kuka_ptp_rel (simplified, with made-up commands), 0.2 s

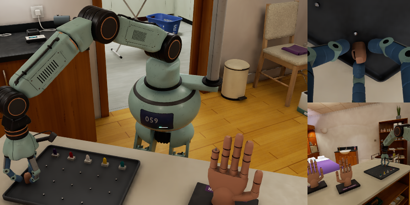R joints 25 53 61 4 59 -36, 575 -275 31, 0 0 -100, 99 16 0, 29, tips 0 -22 146, 20 11 147, -19 11 146. Torso joints 285. Base. Camera 1192 267 684, -85 -21 -48, -25 97 1

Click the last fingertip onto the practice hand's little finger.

GRIP(20.8)
SET_thumb({thumb_x 0.0, thumb_y 3.8, thumb_z 1.0})
SET_index({index_x -3.9, index_y -2.5, index_z 0.1})
SET_middle({middle_x 2.7, middle_y -2.3, middle_z 1.0})
